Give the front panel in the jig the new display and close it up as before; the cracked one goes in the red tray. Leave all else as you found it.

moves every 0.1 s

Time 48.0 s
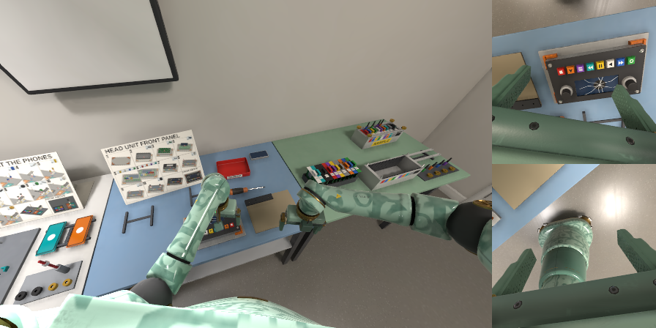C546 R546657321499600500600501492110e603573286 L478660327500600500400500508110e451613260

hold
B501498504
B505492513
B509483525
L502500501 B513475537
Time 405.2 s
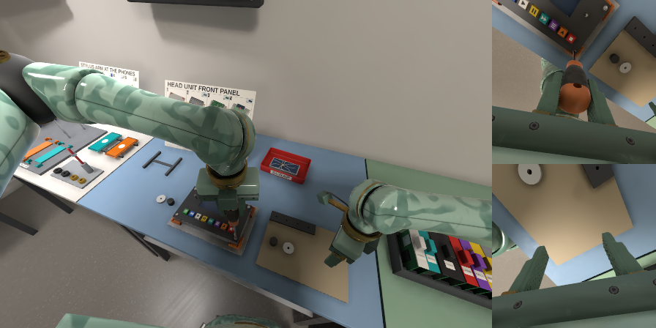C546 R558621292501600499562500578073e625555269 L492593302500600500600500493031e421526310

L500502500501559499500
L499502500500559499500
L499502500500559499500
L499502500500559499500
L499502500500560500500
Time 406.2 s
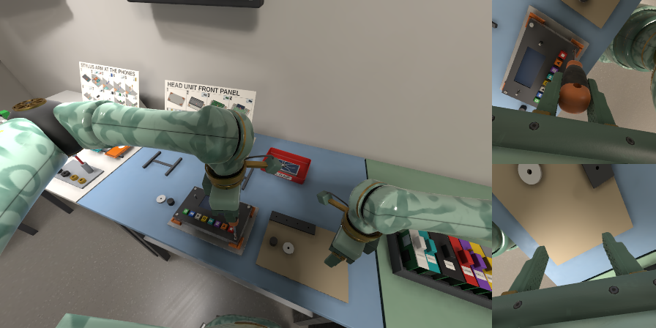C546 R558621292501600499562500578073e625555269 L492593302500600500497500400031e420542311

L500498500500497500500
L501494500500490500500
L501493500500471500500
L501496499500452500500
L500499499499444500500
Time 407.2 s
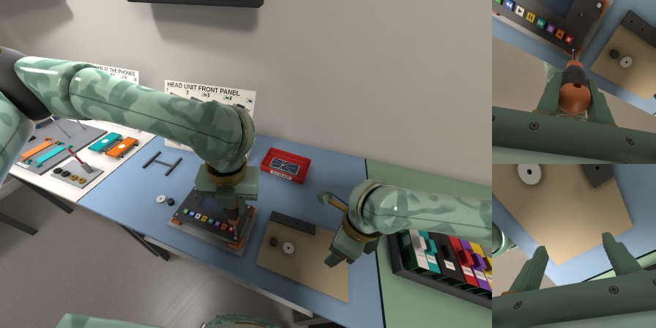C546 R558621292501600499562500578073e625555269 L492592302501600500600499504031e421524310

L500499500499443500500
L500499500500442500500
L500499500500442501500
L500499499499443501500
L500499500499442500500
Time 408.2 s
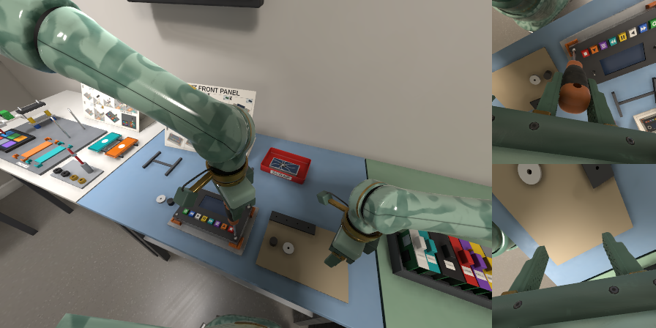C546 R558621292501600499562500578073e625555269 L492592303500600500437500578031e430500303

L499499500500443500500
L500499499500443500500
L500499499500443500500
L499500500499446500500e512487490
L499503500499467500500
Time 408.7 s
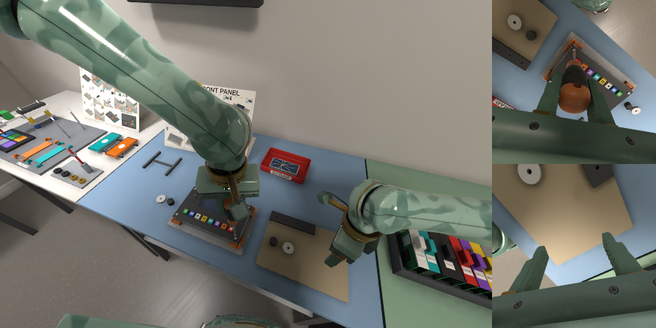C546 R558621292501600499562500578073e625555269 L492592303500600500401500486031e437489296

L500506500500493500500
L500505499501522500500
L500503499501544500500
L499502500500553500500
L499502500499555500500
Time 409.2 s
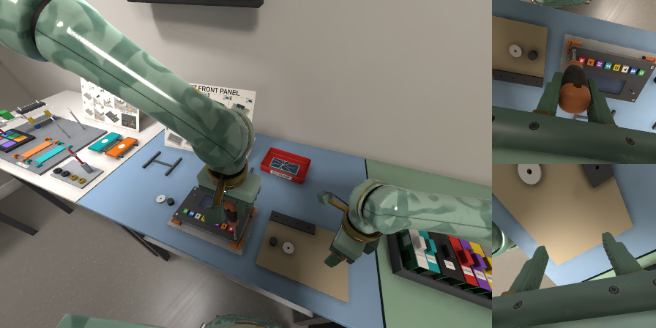C546 R558621292501600499562500578073e625555269 L492593302500600500411500546031e434496300

L499502500500555500500
L499502500500555500500
L499502500501555500500
L499502500501555500500
L499502500501555500500
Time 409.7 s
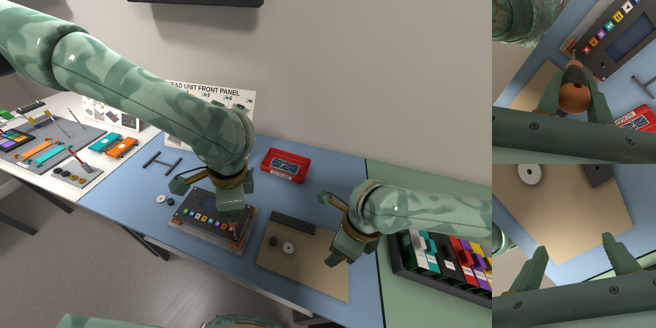C546 R558621292501600499562500578073e625555269 L492593302500600500494500600031e426508306

L499502500501555500500
L499502500501555500500
L499502501501556500500
L499502501501555500500
L499502500501555500500
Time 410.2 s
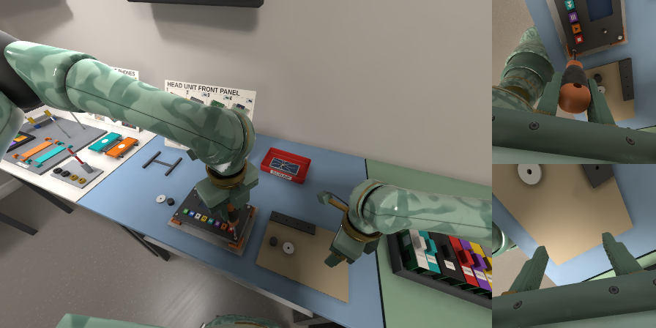C546 R558621292501600499562500578073e625555269 L492593302500600500583500556031e422519309

L500502500501555500500
L500502500501554500500
L499502500500555499500
L499502500500552499500
L499502500500532499500
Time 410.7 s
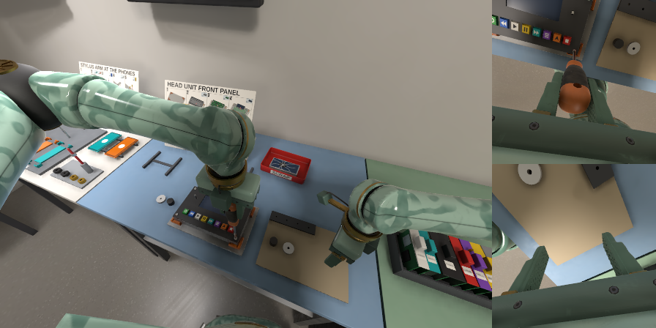C546 R558621292501600499562500578073e626555269 L492593302500600500593500464031e421529310

hold
L500502500
L500502500500501500500
hold
L500502500500504500500
L500502500500523500500
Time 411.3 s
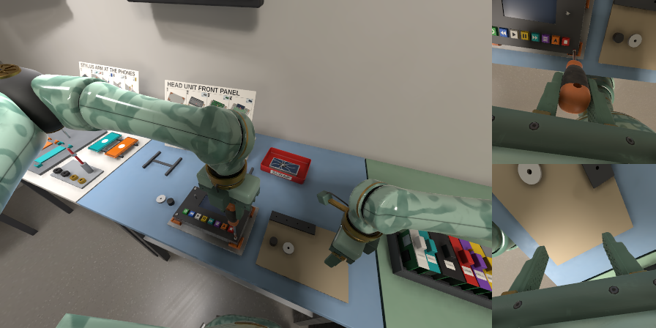C546 R558621292501600499562500578073e625555269 L492593302500600500588500453031e420530310

L500502500500544500500
L499502500500554499500
L499502499500552499500
L499502499500533499500
L500502499500513500500
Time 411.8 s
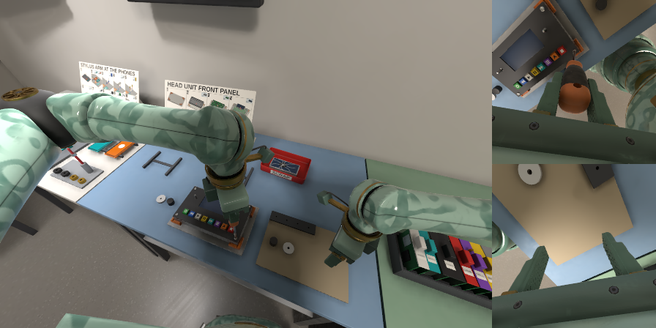C546 R558621292501600499562500578073e626555269 L492593302500600500533500405031e420538311

L500502500
hold
L499502500500505500500
L499502499500521500500
L499502500500535500500
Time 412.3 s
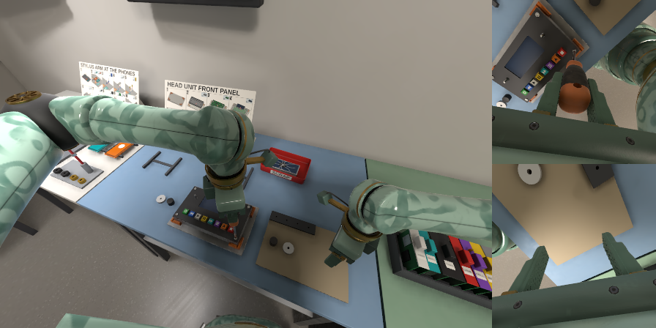C546 R558621292501600499562500578073e625555269 L492593302500600500513500401031e420539311

L499502500500527500500
L499502500500512500500
hold
hold
L500501499500495500500
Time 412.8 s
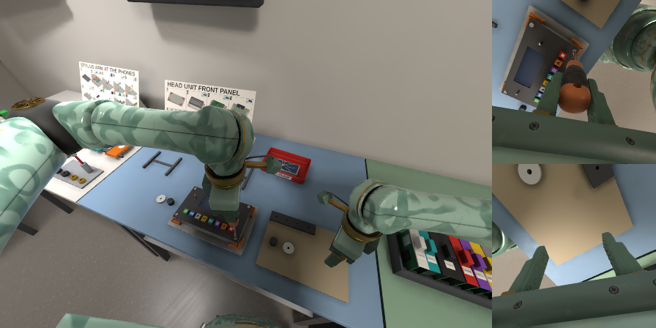C546 R558621292501600499562500578073e625555269 L492593302500600500498500400031e420542311

L500499499500490500500
L500491499499492500500
L500482500499493500500
L501479503500475500500
L502483505500454500500
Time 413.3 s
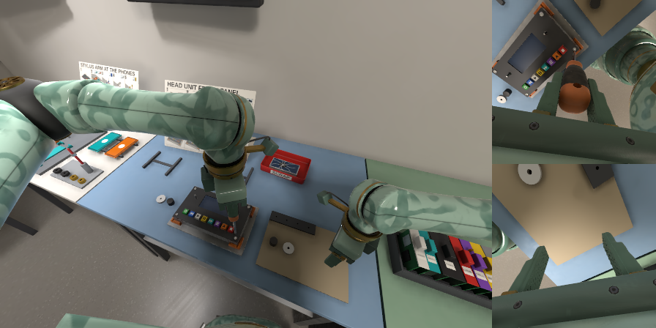C546 R558621292501600499562500578073e625555269 L492587303500600500533499406031e420534311

L503490506500445501500
L503496507500444500500
L504499509500444500500
L504500510500443500500
L504499510500443500500
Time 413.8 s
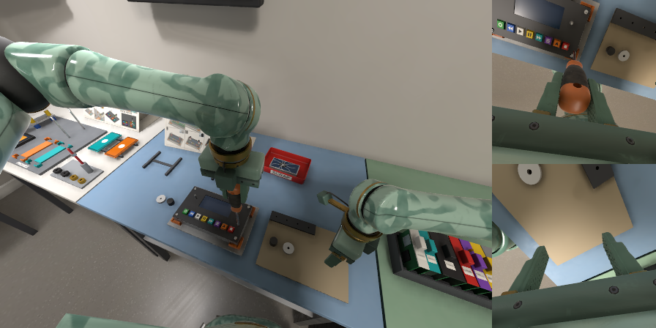C546 R558621292501600499562500578073e625555269 L494585308500600500599500486031e422521309

L504499510500443500500
L504499511500444500500
L504499512500444500500
L505500512500443500500
L505500511500444500500
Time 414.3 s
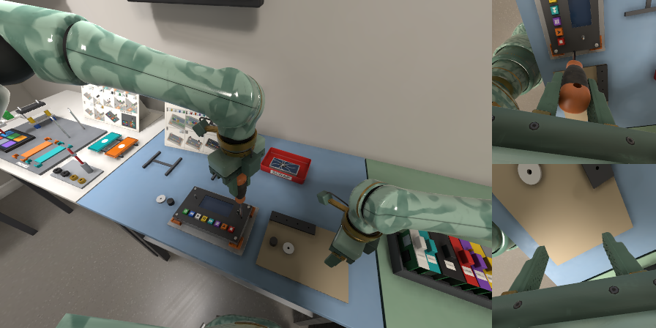C546 R558621292501600499562500578073e625555269 L497586314500600500559500581031e427510307

L504499511500443500500
L504499512499443500500
L504500512499444500500
L504500512500443500500e518480491
L504499511500443500500e515487494
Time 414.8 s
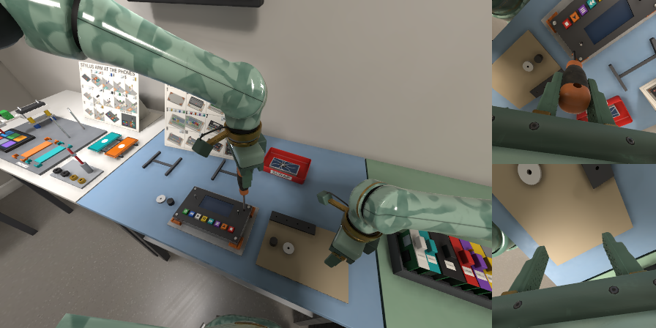C546 R558621292501600499562500578073e625555269 L499586321500600500455500589031e435500303

L504498510500443500500e508499500
L503499510500444500500e503505503
L503500510500443500500e503505503
L503500509500443500500e502507504
L503500507500443500500e503507504
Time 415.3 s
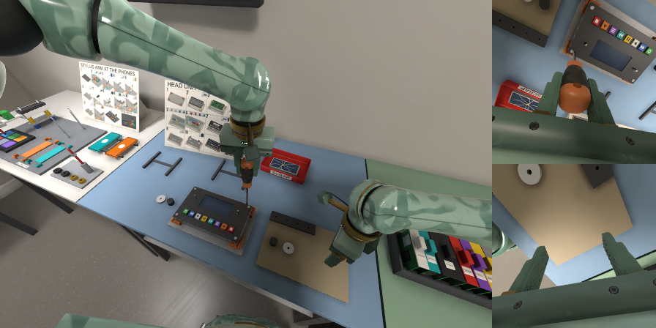C546 R558621292501600499562500578073e625555269 L500586327500600500400500501031e437502304

L502504506500443500500e504507504
L502509505500444500500e504506503
L502511502500444500500e508500500
L501509500500447500500e511491495
L500504500500467499500
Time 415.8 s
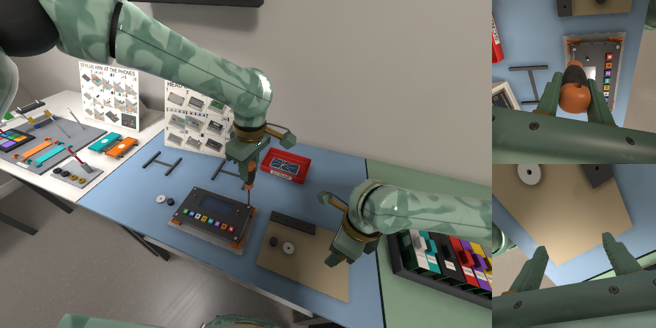C546 R558621292501600499562500578073e625555269 L501590328500600500446500416031e441502305

L499501500500489500500
hold
hold
hold
L501501498
L501502498500499500500
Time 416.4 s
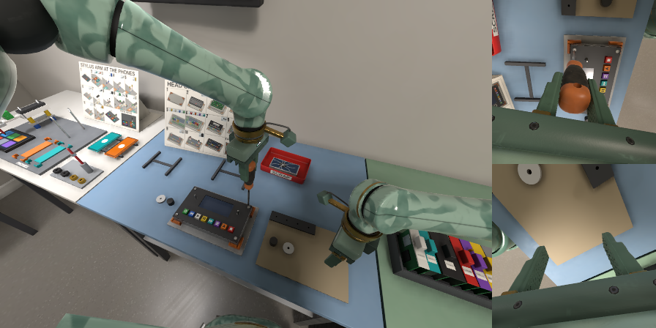C546 R558621292501600499562500578073e625555269 L501591328500600500449500414031e442501304

L500504499
L500505499500504500500
L500505499500525500500
L500504499500547499500
L499504500500557499500
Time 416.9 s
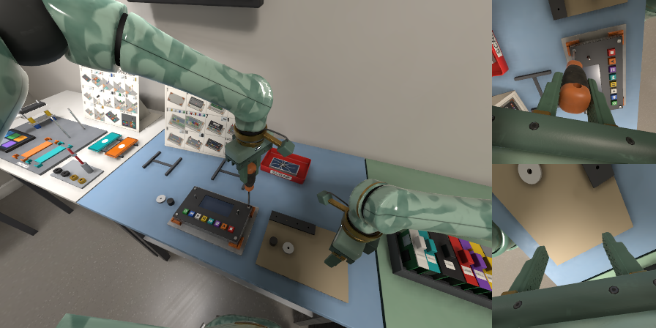C546 R558621292501600499562500578073e625555269 L502592328499600500422500437031e440506307

L499504501500559499500
L499504501500559500500
L500504500500559500500
L500505500500559500500
L499503501500559500500
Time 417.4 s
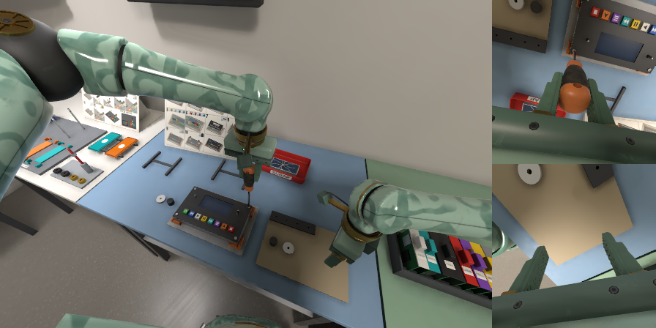C546 R558621292501600499562500578073e625555269 L502592328500600500409500542031e434518311

L499504500500559500500
L499504500501559500500
L499503500501560500500
L499503501501559500500
L499504501501559500500
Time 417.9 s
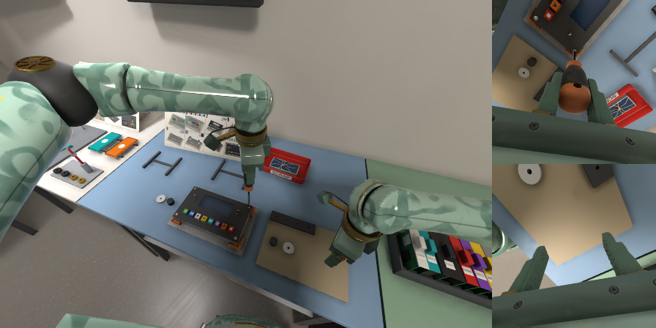C546 R558621292501600499562500578073e625555269 L502592328500600500499500600031e431529313

L499503501501559500500
L499503501501559500500
L499503501501559499500
L499503501501558499500
L500503501501559499500
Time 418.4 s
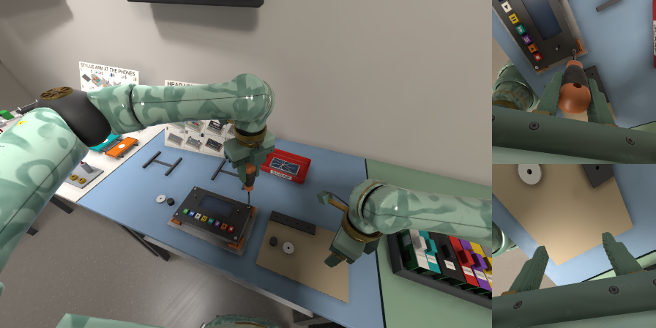C546 R558621292501600499562500578073e626555269 L502592328500600499590500544031e431540313

L500503501501559499500
L500503500501558499500
L500503500501559499500
L500503500501560499500
L499504501500559499500
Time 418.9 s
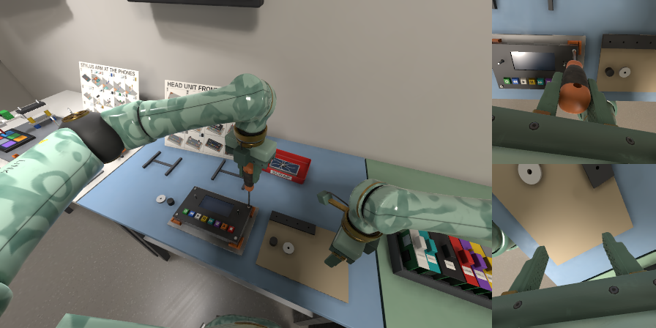C546 R558621292501600499562500578073e625555269 L502592328499600500579500438031e432549313

L499504501500554499500e504524496
L500504500500534499500
L500503500501513499500
hold
hold
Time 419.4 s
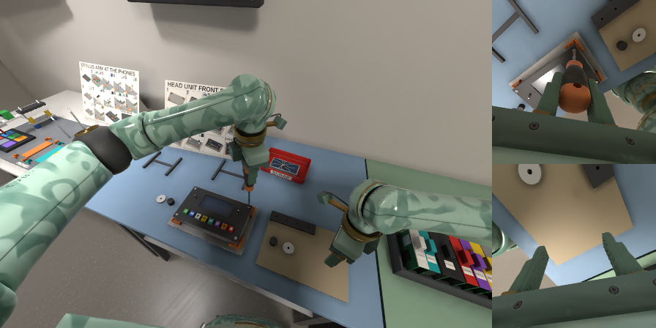C546 R558621292501600499562500578073e626555269 L502593328500600500537500407031e433555312

L500498500500496499500
L500494500500489499500
L500493500500470500500
L500496499500452500500
L500498499500444500500
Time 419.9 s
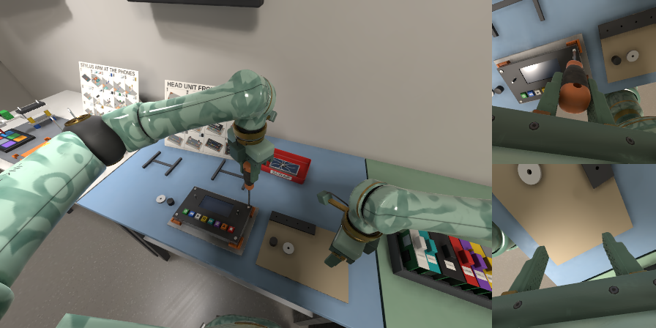C546 R558621292501600499562500578073e625555269 L502591328500600500573500432031e432549313

L500499500500443500500e497483501
L500499500500442500500
L500499500500442500500
L500499500500442500500
L500499500499443500500
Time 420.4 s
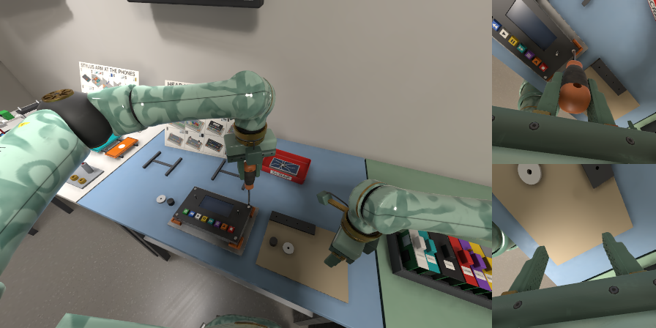C546 R558621292501600499562500578073e625555269 L502591328500600500594500535031e431539313

L500499500499443500500
L500499500500443500500
L500499499500443500500
L500499499500443500500
L500499500500443500500
